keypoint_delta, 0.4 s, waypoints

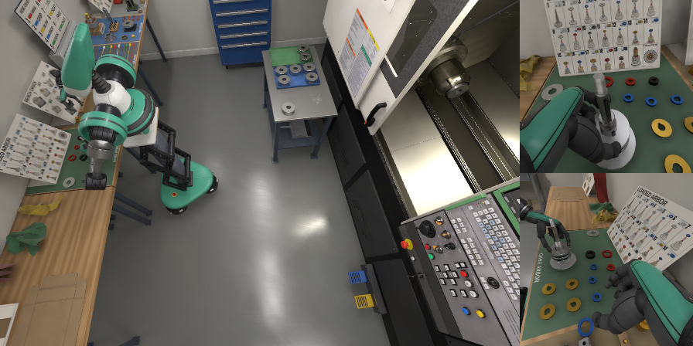R -1322 1167 1084, 45 86 -23, -47 1 -88, 29, tips 15 17 124, 15 77 125, 6 44 74, -10 41 66, -21 39 60. L -1192 1263 812, -20 87 45, 92 1 39, 37, tips 14 -13 124, 15 -85 126, 6 -45 62, -10 -42 56, -22 -42 51. Base. Camera 1361, -2 90 43, 100 2 0

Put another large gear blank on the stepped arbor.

R500500500t499499500i500500500m500500500r500500500l500500500 L499510500488500493516500507t502483498i501515499m500500500r500500500l500500500 B500500500
